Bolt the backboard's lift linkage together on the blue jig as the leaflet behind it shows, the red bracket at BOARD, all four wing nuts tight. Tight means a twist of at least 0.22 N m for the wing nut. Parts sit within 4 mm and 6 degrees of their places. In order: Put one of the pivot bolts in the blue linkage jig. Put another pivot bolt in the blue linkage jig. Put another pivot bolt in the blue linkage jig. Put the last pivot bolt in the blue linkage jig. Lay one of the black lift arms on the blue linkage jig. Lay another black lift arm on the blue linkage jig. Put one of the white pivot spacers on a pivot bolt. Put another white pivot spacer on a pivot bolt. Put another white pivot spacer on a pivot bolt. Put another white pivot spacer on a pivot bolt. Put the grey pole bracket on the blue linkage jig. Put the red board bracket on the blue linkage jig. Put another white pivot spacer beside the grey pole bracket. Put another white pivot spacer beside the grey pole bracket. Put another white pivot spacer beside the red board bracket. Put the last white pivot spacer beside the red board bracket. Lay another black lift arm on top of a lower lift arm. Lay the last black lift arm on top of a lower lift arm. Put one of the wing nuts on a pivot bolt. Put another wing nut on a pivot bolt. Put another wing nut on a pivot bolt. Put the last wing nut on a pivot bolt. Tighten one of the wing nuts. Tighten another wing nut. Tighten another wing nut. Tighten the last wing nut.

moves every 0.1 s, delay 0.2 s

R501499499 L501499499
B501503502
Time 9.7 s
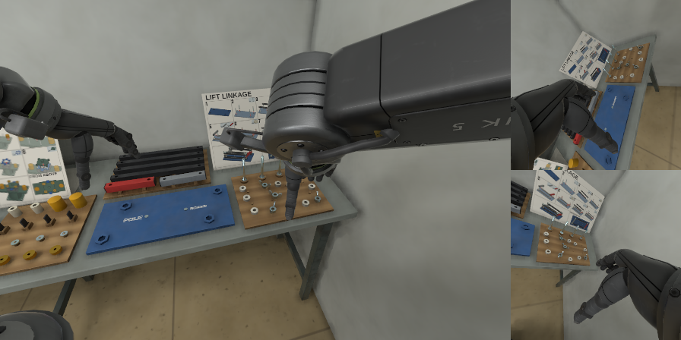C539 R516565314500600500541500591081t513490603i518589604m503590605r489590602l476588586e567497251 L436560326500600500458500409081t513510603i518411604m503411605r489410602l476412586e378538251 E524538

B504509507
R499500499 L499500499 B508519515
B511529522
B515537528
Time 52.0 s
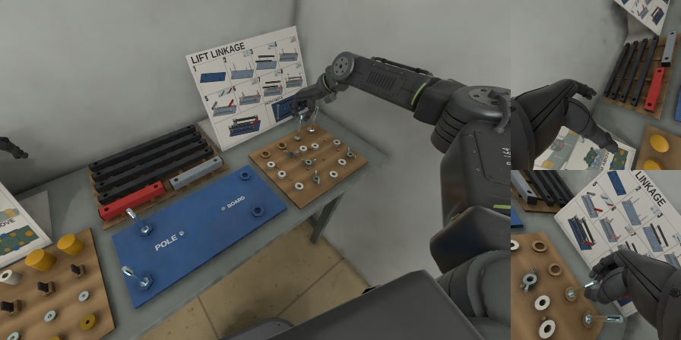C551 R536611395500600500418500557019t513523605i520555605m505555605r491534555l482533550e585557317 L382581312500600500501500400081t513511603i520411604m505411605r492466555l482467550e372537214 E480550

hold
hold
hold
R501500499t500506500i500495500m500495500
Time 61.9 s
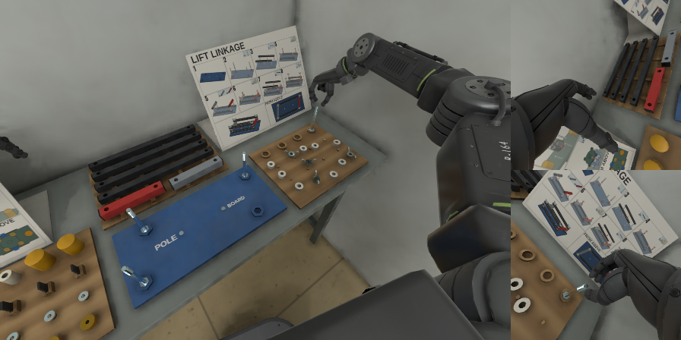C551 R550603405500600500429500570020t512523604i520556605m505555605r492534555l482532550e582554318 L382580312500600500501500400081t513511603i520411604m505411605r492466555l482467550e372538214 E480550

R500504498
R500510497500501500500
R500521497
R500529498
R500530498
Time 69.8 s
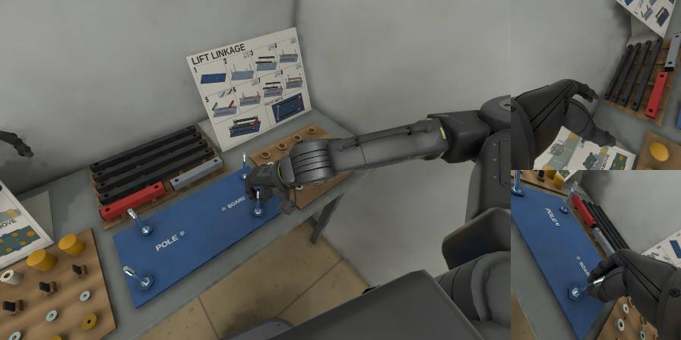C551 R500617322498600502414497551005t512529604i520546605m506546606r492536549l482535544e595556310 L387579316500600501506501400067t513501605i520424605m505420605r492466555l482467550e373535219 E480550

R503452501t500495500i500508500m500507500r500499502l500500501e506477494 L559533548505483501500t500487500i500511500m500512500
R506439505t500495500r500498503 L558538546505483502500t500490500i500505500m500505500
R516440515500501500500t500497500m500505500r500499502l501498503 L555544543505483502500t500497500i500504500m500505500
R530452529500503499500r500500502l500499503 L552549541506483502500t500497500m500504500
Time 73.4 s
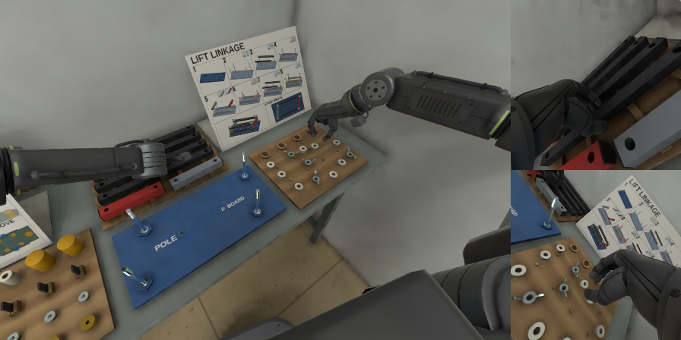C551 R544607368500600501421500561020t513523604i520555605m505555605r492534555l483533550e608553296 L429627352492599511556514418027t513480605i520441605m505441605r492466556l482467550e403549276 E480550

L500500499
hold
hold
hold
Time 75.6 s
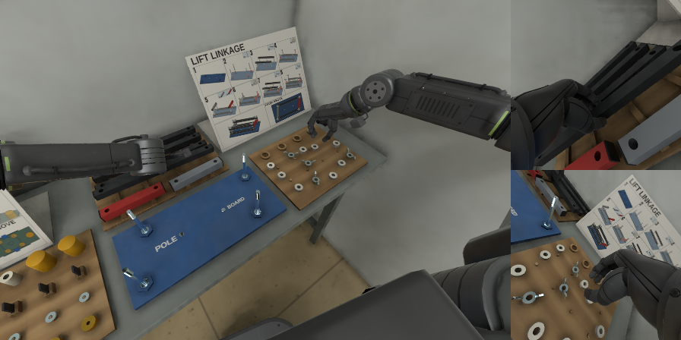C551 R544607367500600500421500561020t513523604i520555605m505555605r492534555l483533550e608553295 L431621350492599511556514418015t513474604i520446605m505446605r492467550l482467545e403546276 E480550

L542457470498500499500e519459500
L546464467e531450502
L548472465e540448503
L547481465498499500500r499499499l500499499e540459504
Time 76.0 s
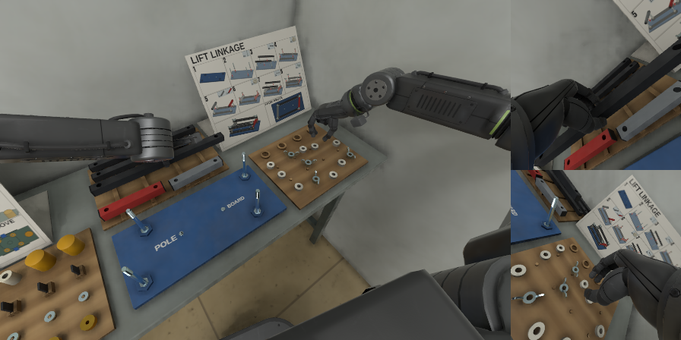C551 R544606368500600501421500561020t513523604i520555605m505555605r492534555l483533550e608552296 L443604342493599510556512418015t513474604i520446605m505446605r492466548l482466544e404533274 E480550

L540492469e532478506
L528504478e522495508
L515510487e513503508
L506508494
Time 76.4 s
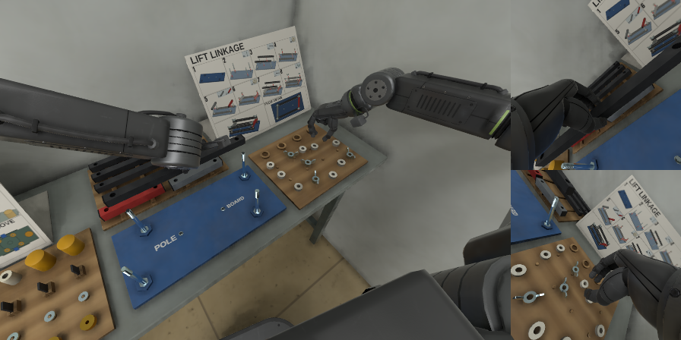C551 R544607368500600501421500561020t513523604i520555605m505555605r492534555l483533550e607552296 L457599332493599509557511419015t513474605i520446605m505446605r491465547l482465543e416519276 E480550

hold
L500499498500500499500
hold
hold
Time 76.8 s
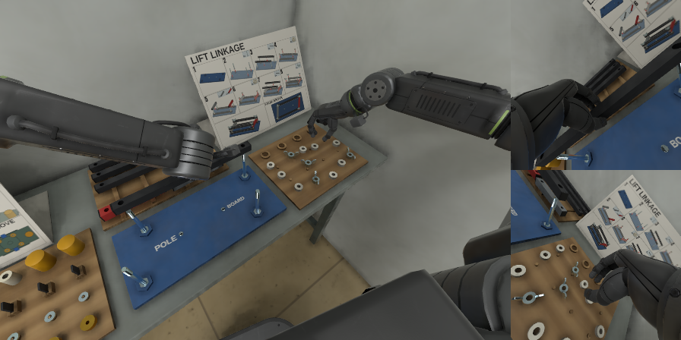C551 R544607368500600501421500561020t513523604i520555605m505555605r492534555l483533550e608552296 L460602330493599508557511419015t513474605i520446605m505446605r491465547l482465543e419520277 E480550

hold
L500499499
hold
hold
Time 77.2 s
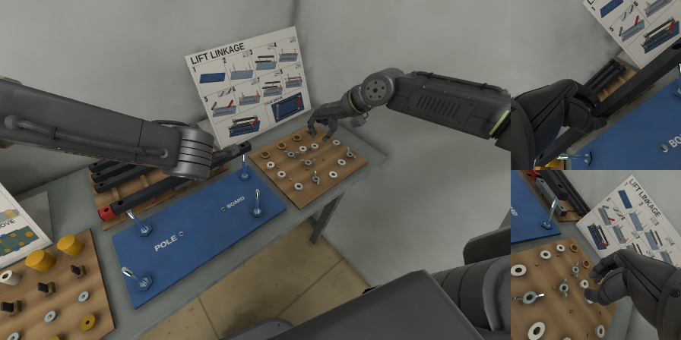C551 R544607368500600501421500561020t513523604i520555605m505555605r492534555l483533550e608552296 L460602330494599508557510419015t513474605i520446605m505446605r491465547l482465543e419520277 E480550

L499503499501500499500
L499507499502500499500
L499509499502500499500
L499509498
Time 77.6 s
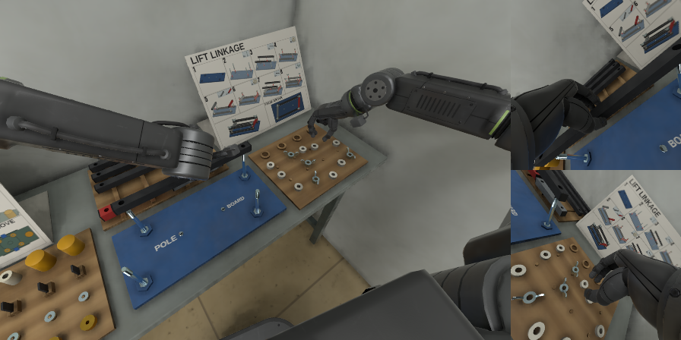C551 R544607368500600501421500561020t513523604i520555605m505555605r492534555l483533550e608552296 L460603330494599509557510419015t513474605i520446605m505446605r491465547l482465543e419520277 E480550

L500508498
L500507498
L500504499
L499502499
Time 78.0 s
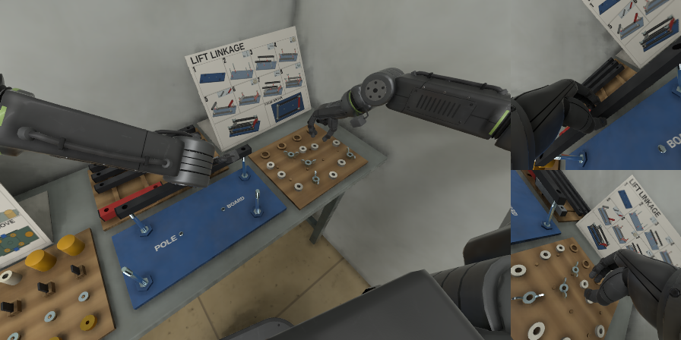C551 R544607368500600501421500561020t513523604i520555605m505555605r492534555l483533550e608552296 L460606330495599510557511419015t513474605i520446605m505446605r491465547l482465543e419523278 E480550

hold
hold
hold
L500511498
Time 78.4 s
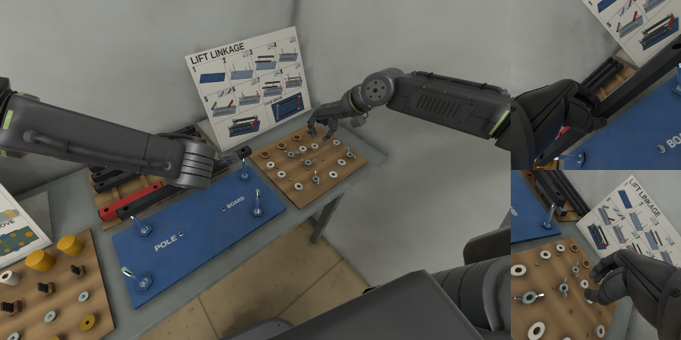C551 R544607368500600501421500561020t513523604i520555605m505555605r492534555l483533550e608552296 L460607330495599510557511419015t513474605i520446605m505446605r491465547l482465543e419524279 E480550

L500524498e505515508
L500535499e506522511
L499537499e506524511
L499535499e507526511
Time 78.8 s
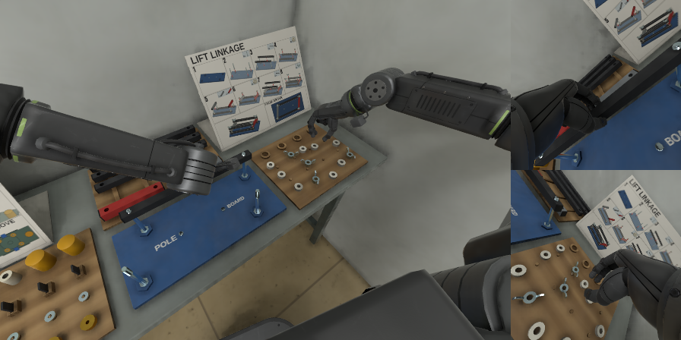C551 R544607368500600501421500561020t513523604i520555605m505555605r492534555l483533550e608552296 L460611330495599510557511419015t513474605i520446605m505446605r491465547l482465543e419526280 E480550

L499533498e505523509
L499526498e505520507
L500520498e504515505
Li498509497m500507498r500499500
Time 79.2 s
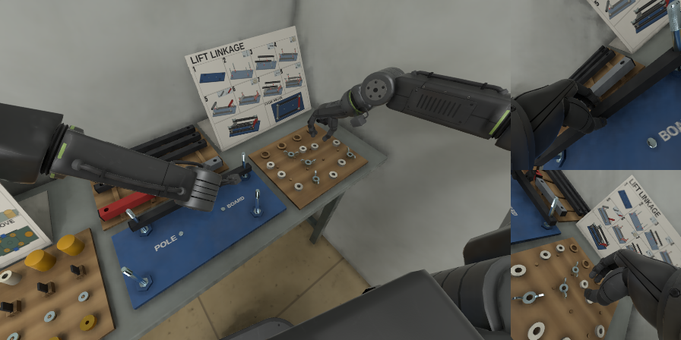C551 R544606368500600501421500561020t513523604i520555605m505555605r492534555l483533550e608552296 L460623330495599510557511419015t513474605i520446605m505446605r491465547l482465543e422534284 E480550

L500504498
hold
hold
hold
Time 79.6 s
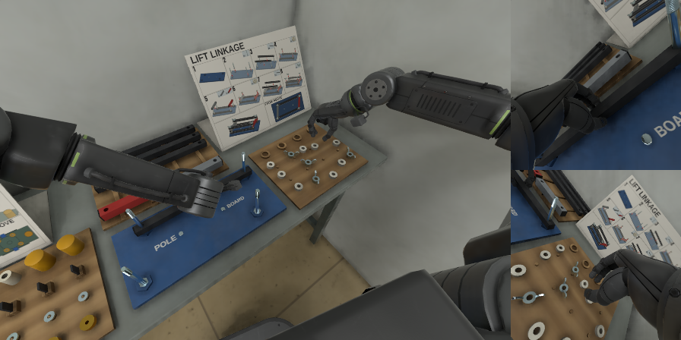C551 R544606368500600501421500561020t513523604i520555605m505555605r492534555l483533550e608552296 L460628330495599510557511419015t513474605i519446605m506446605r491464547l482465543e423538285 E480550

L499500499t501492498i500504499m499503499
L499499499t500501500i500501500m500501500
L499498499i500499500m500499500
L499495499t500501500i500498500m500498500
L499480499t500501500i500497500m500497500
L496464502t500502500i500497500m500497500
L482459514t500505500i500497500m500497500r500500501l500501502e485472486
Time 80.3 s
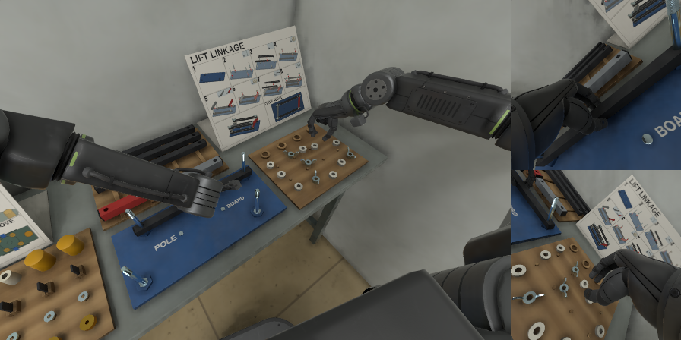C551 R544606368500600501421500561020t513523604i520555605m505555605r492534555l483533550e608552296 L460627330495599510557511419020t513476605i520444605m506444605r491464547l482465543e422537285 E480550

L466464527501501501500r500502505l501502503e474483484
L451476539t500503500r500501504l500502504e467498484
L444486544l500501502
L441495546501500501500r500500502l500500501e472521491
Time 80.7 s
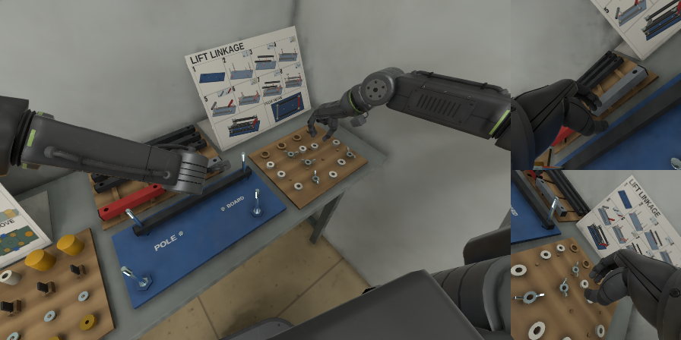C551 R544606368500600501421500561020t513523604i520555605m505555605r492534555l483533550e607553296 L453615336495599510557512418027t513481605i520441605m506441605r491465550l482467545e417530281 E480550

L441501546501500502500l501500501e474531493
L445507543r500500502e480535496
L450513537r500500502l500500501
L463517526502500501500l500500501
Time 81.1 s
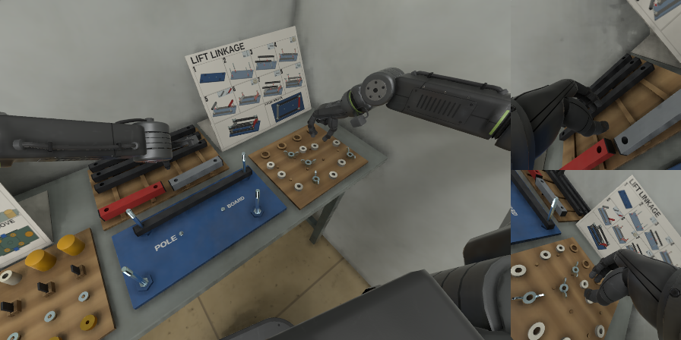C551 R544607368500600501421500561020t513523604i520555605m505555605r492534555l483533550e608552296 L434614352493599510556512418028t513481605i520441605m506441605r492466552l482467547e407535277 E480550

L478518515r500500502l500500501
L490514506l500500501
L496507502501500501500l500500501
Lr500501501l500500501
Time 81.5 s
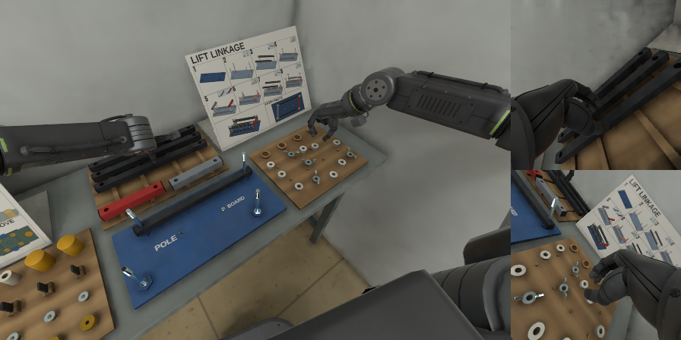C551 R544606367500600501421500561020t513523604i520555605m505555605r492534555l483533550e608552296 L423619361493599511556513418028t513481605i520441605m506441605r492466555l482467548e404544277 E480550

hold
hold
L500507499
L500514499
L500518499
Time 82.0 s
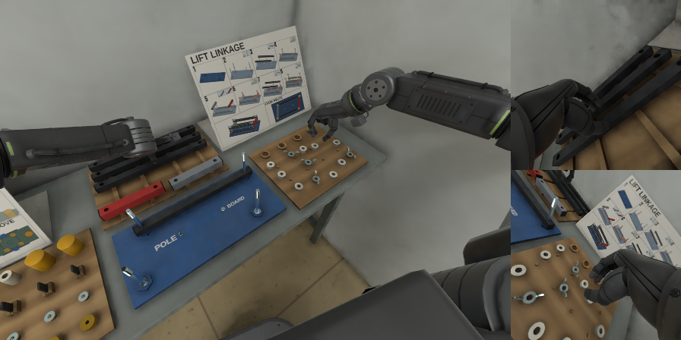C551 R544606368500600501421500561020t513523604i520555605m505555605r492534555l483533550e608552296 L422620361492599511556514418028t513481605i520441605m506441605r492467556l482467550e405546277 E480550

L500518499
L500516499
L500512499
L500507498
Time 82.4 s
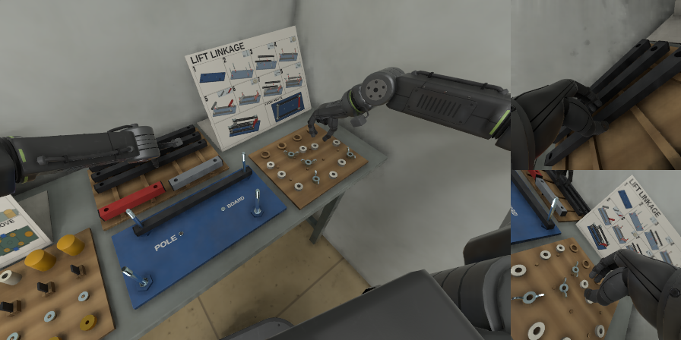C551 R544606368500600501421500561020t513523604i520555605m505555605r492534555l483533550e608552296 L422625361492599511556514418028t513481605i520441605m506441605r492467556l482467550e405549278 E480550

L500503498
hold
L499500499
hold
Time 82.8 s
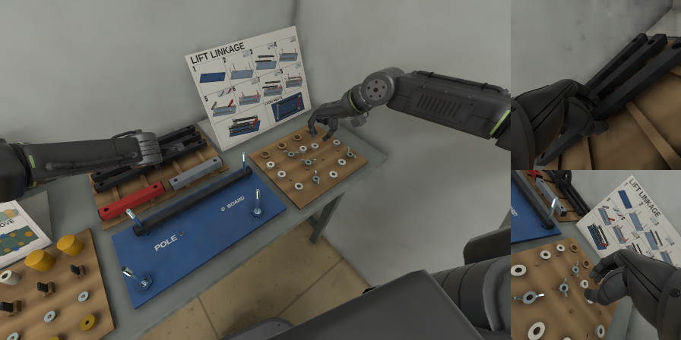C551 R544606367500600501421500561020t513523604i520555605m505555605r492534555l483533550e608552296 L422629361492599511556514418028t513481605i520441605m506441605r492467556l482467550e406552279 E480550

hold
Lt500494500i500505500m500505500
L500500499
Lt500494500i500505500m500505500
Lt500494500i500506500m500506500
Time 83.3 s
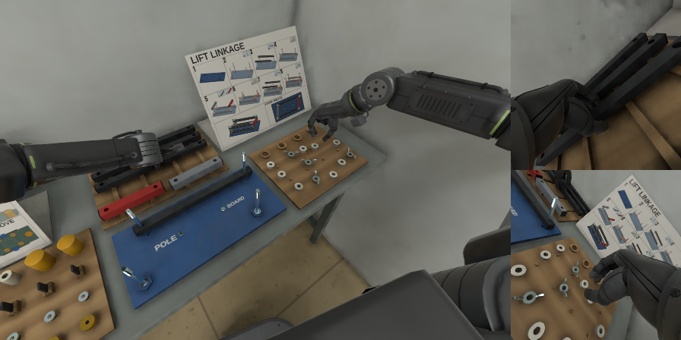C551 R544606368500600501421500561020t513523604i520555605m505555605r492534555l483533550e608552296 L422629361492599511556514418023t513479605i520443606m506443605r492467556l482467550e406552279 E480550

L499500498t500497499i500502499m499502499
Lt501491497i499504498m499504498r500499498l501500499
Lt501485494i499507497m499507496r500500497l501500498
Lt502483494i499508497
Lt501484495i499508498m500508497r500500498l501500498
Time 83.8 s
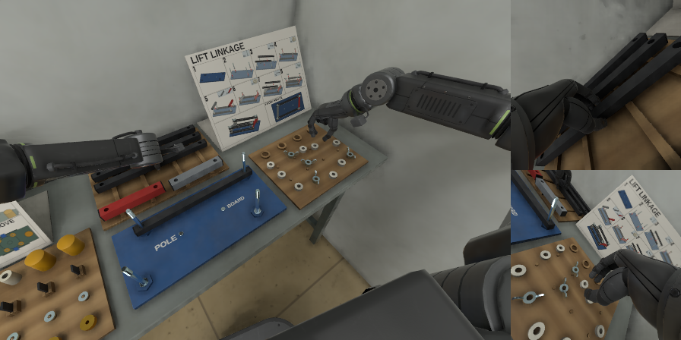C551 R544606368500600501421500561020t513523604i520555605m505555605r492534555l483533550e608552296 L422629361492599512556514418017t513475605i520446605m505446605r492466555l482467549e406552279 E480550

Lr500500498l501500498
Lr500500498
Lr500500498l500500498
L501490497
L504473494r500500498l500500498
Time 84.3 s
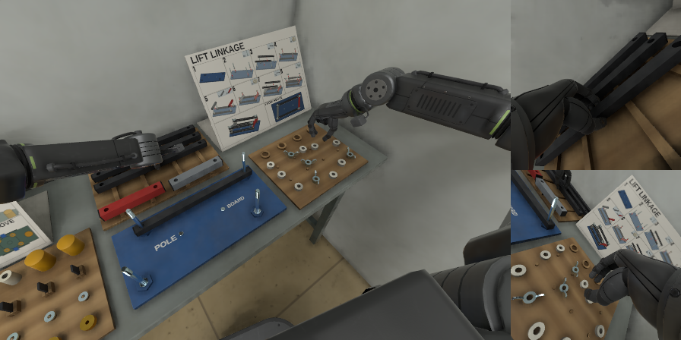C551 R544606367500600501421500561020t513523604i520555605m505555605r492534555l483533550e608552296 L422629361492599511556514418015t513474604i520446605m506446605r492467552l483467546e406552279 E480550

L510458486
L519450474r500500498l500499499
L527452463499500499500e490466488
L533457456e493467488
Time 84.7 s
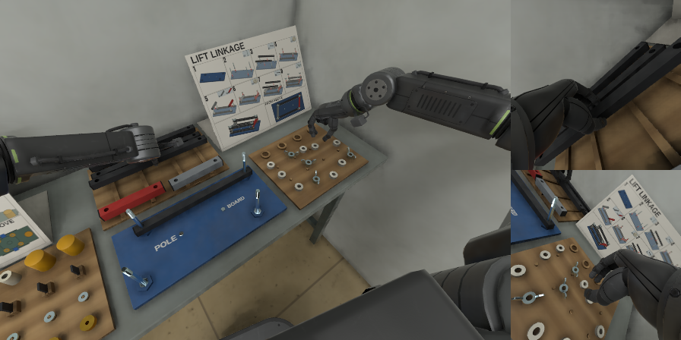C551 R544606367500600500421500561020t513523604i520555605m505555605r492534555l483533550e608552295 L424623359492599512556514419015t513474604i520447605m506446605r492467550l482467544e404548277 E480550

L536464453e498469491
R499499499 L538469451r500499499l500499499e507462493
L539472449498500499500e518452495
L539475447e529443495
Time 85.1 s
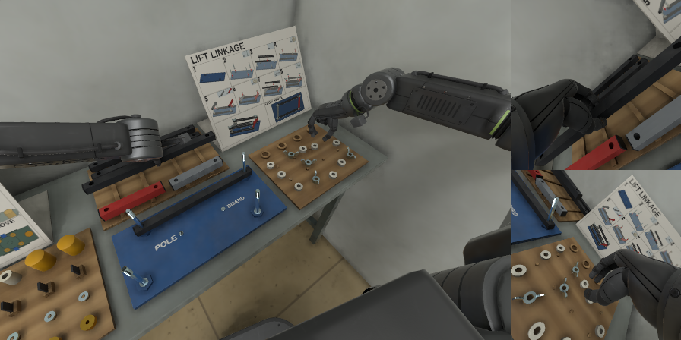C551 R544607367500600500421500561020t513523604i520555605m505555605r492534555l483533550e608552296 L435607345493599512556514419015t513475604i520447605m506446605r492467549l482466544e401537273 E480550

L540478446e537444496
L539482445498499500500r500499499e536454496
L540485445e537462497
L540488445498499500500e541466497
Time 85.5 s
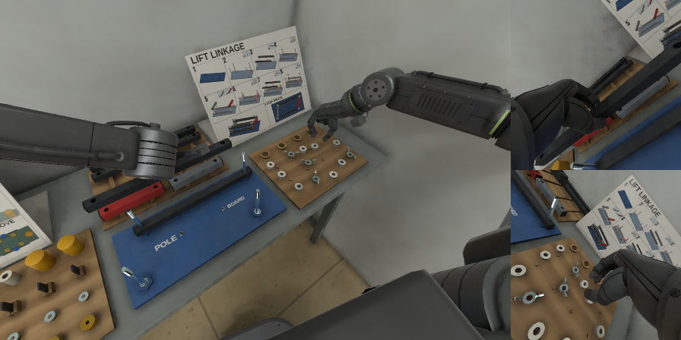C551 R544607368500600500421500561020t513523604i520555605m505555605r492534555l483533550e608553296 L449599327493599511556513418015t513475604i520447605m506447605r492466548l482465543e408520271 E480550

L540494445e550467497
L538502447498499500500e548478502
L531511456e537496510
L520518470
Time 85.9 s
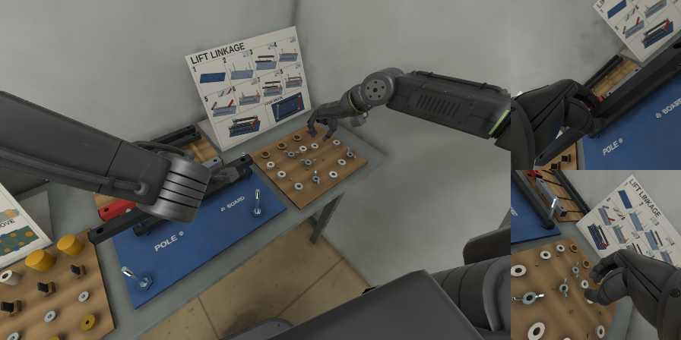C551 R544607368500600500421500561020t513523604i520555605m505555605r492534555l483533550e608552296 L463596309493599510557512419015t513475604i520447605m506447605r492465547l482465543e422507270 E480550

L510519484
L503512493499500499500
hold
hold
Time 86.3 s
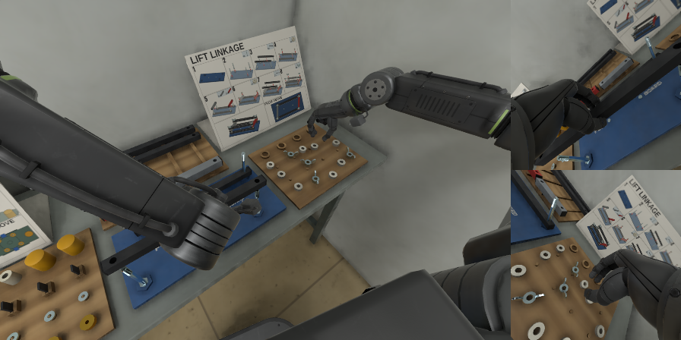C551 R544606368500600500421500561020t513523604i520555605m505555605r492534555l483533550e607552296 L469602300493599509558511419015t513475604i520447605m506447605r492465547l482465543e432507274 E480550

hold
hold
hold
hold
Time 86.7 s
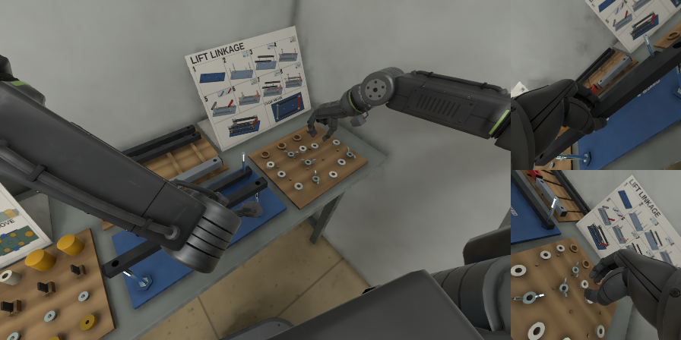C551 R544606368500600501421500561020t513523604i520555605m505555605r492534555l483533550e607552296 L469602300494599508558510419015t513475604i520447605m506447605r492465547l482465543e432508275 E480550

hold
L500502499501500500500
L500506499502499500500e500511508
L499508499
L499509499
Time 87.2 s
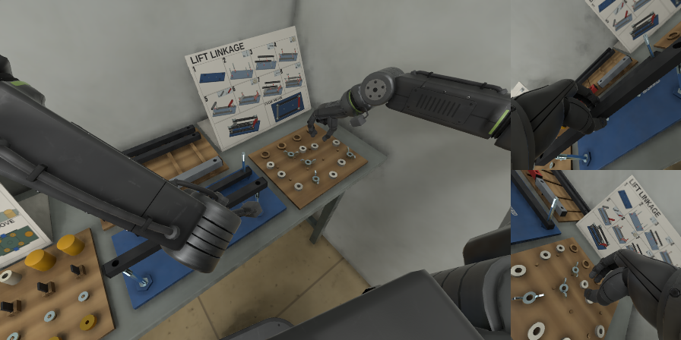C551 R544606368500600501421500561020t513523604i520555605m505555605r492534555l483533550e607552296 L469603300494599508558510419015t513475604i520447605m506447605r492465547l482465543e433508275 E480550

L499508499
L500507499e499511506
L500504499e497510505
hold
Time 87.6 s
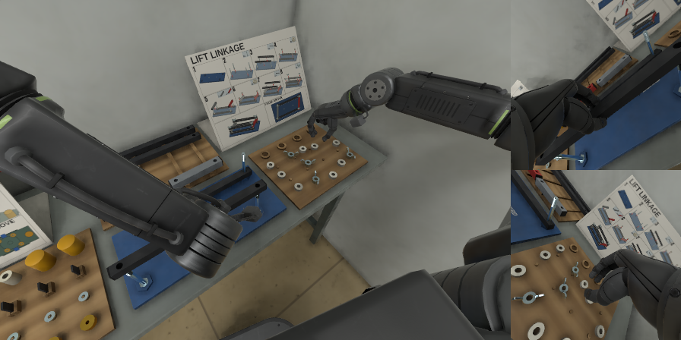C551 R544607368500600501421500561020t513523604i520555605m505555605r492534555l483533550e608552296 L469606300494599509558511420015t513475604i520447605m506447605r492465547l482465543e433512277 E480550

hold
hold
L500512498
L499525498
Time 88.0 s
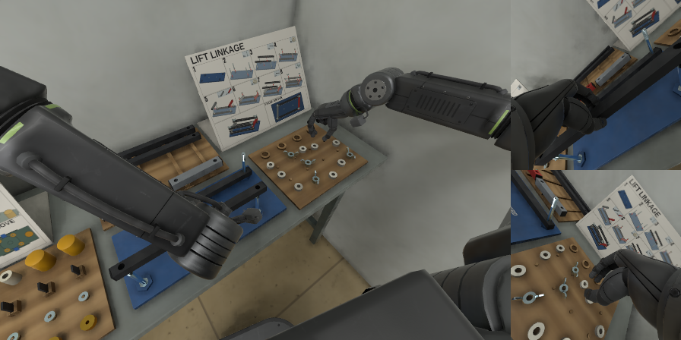C551 R544607368500600501421500561020t513523604i520555605m505555605r492534555l483533550e607552296 L469607300494599509558511420015t513475604i520447605m506447605r492465547l482465543e432515279 E480550

L499535499
L499537499e515529515
L500536499
L500533498
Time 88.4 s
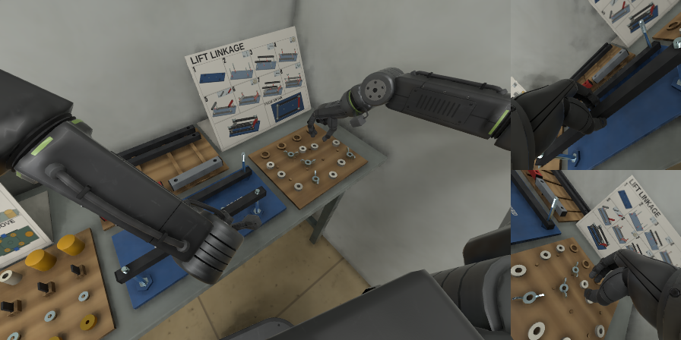C551 R544607368500600501421500561020t513523604i520555605m505555605r492534555l483533550e607552296 L469614300494599509558511420015t513475604i520447605m506447605r492465547l482465543e434520282 E480550

L499526498
L499519498
L499510499
hold
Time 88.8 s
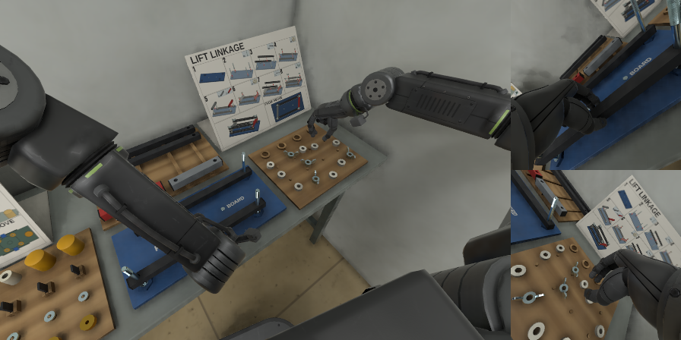C551 R544606368500600501421500561020t513523604i520555605m505555605r492534555l483533550e607552296 L469626300494599509558511420015t512475604i520447605m506447605r492465547l482465543e438529286 E480550

hold
hold
R495490490500497500500t500494500i500507500m500506500 Lt501492498i500504499m500504499
R489484480500493500500 Lt500501500i500501500m500501500
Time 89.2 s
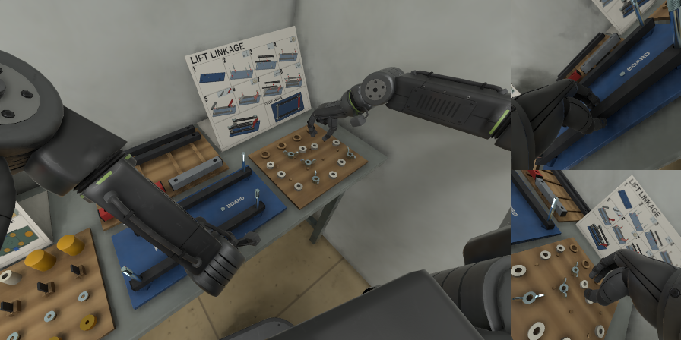C551 R544606368500600501421500561020t513523604i520555605m505555605r492534555l483533550e607552296 L469629300494599510558511420015t512475604i520447605m506447605r492465547l482465543e438532287 E480550

R480489464500488500500 L500498498i500499500m500499500
R473504453500484500500 L500494498t500501500i500498500m500498500
R471521448499482500500m500501500 L499479499500502500500t500501500i500497500m500497500
R472533449499481500500e501504500 L496460501499504500500t500502500i500497500m500497500
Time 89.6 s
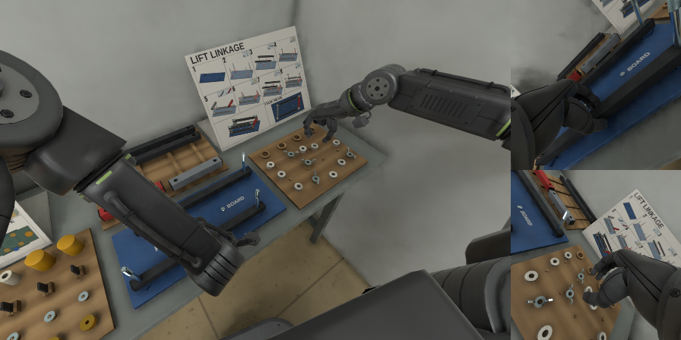C551 R541603362500600501417500555031t513518604i520561605m505561605r492534555l483533550e609552294 L469629300494599509558511420018t512477605i520446605m506446606r492465547l482465543e438531287 E480550

R477540458499482500500e498504504 L486444505499508500500t500504500i500497500m500497500
R483542468499484501500e495505508 L474437510498511500500r500500501l500500501
R489538481500488501500 L460438514498513499500r500501505l501502502
R494529490500492501500 L451442517498513499500i500499500r500500504l500502504
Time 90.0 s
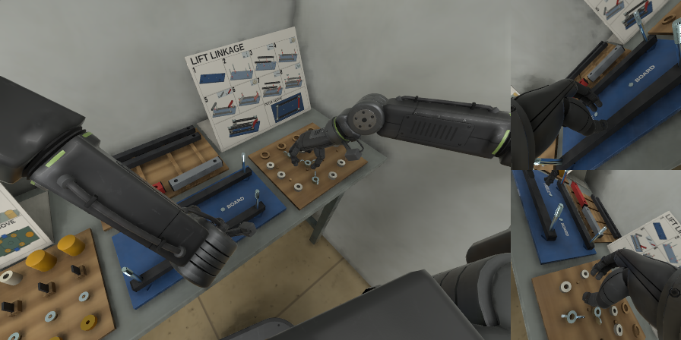C551 R531615345500600501406500535032t513517604i520562605m505562605r492534555l483533550e609554293 L467616301494599509553511416025t512479605i520442605m506442606r492465547l482465543e433522283 E480550

R498517495500496500500 L443449517498514499500r500501503l500501503e421480430
L438455517498514499500r500500502l500500502e413508428
R499502498 L434460516498514499500l500499503e411533428
L429465514498514499500r500500502e421550430
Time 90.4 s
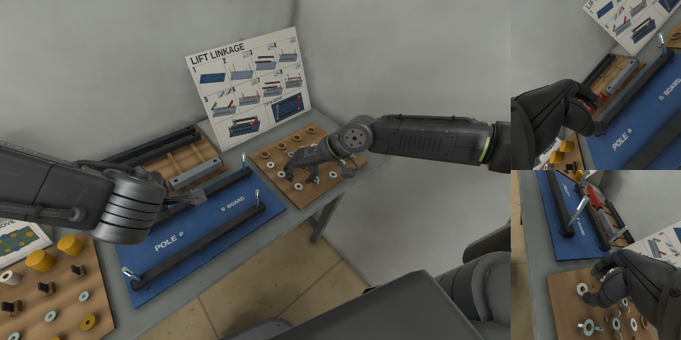C551 R529624342500600500403500526032t513517604i520562605m505562605r492534555l483533550e608556295 L453598306496600507542508409027t512481605i520441605m506441606r492465551l482467546e410507263 E480550

L425470511497514500500l500500502e438550433
L423474508498513500500r500500502e455547438
L423478505498513500500e468541444
L423481502498514500500l500500501e478534452
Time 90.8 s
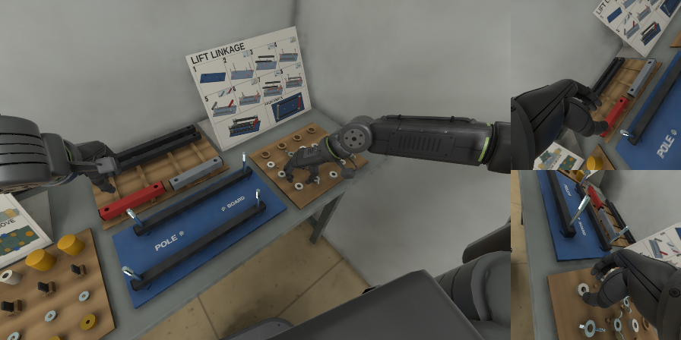C551 R529624342500600500403500526032t513517604i520562605m505562605r492534555l483533550e608556296 L427584313499600504524504403027t512481605i520441605m506441606r492466553l482466549e383519239 E480550

L426487498498513500500r500500501e486527461
L433493495498512500500e491520469
L450502494499509500500
L468509495499506501500l501501500
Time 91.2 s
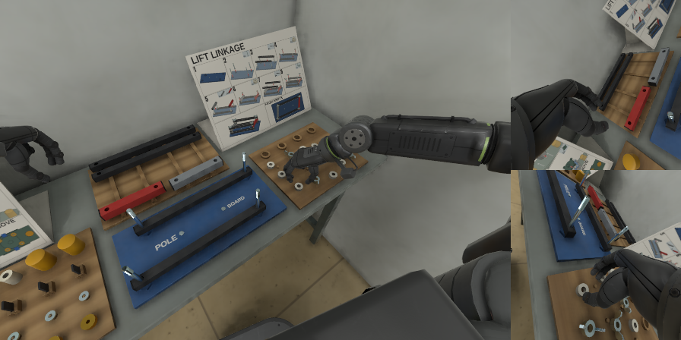C551 R529624342500600500403500526032t513517604i520562605m505562605r492534555l483533550e608556296 L402578313500600501509501400027t512481605i520441605m506441606r492466555l482467550e374532222 E480550

L484509496500503501500
hold
hold
hold
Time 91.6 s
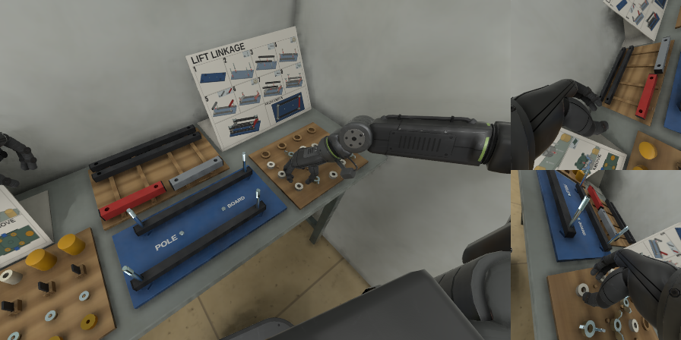C551 R529624342500600500403500526032t513517604i520562605m505562605r492534555l483533550e608556296 L391581312500600500502500400027t512481605i520441605m506441606r492466555l482467550e372536216 E480550

hold
hold
hold
R502500500 L502499499
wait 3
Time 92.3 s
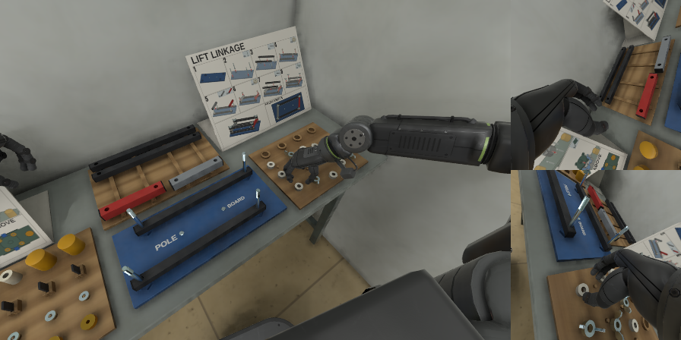C551 R529624342500600500403500526032t513517604i520562605m505562605r492534555l483533550e608556296 L391581312500600500502500400027t512481605i520441605m506441606r492466555l483468550e372537215 E480550

R500499499
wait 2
R500505499
R500511499
R500515499
R501515500
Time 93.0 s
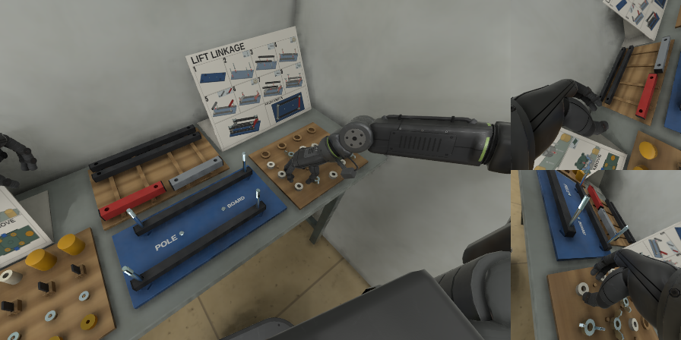C551 R530624342500600500403500526032t513517604i520562605m505562605r492534555l483533550e608556296 L391581312500600500502500400027t512481605i520441605m506441606r492466555l483468550e372537216 E480550

R501513499
R500510499
R500506499
hold
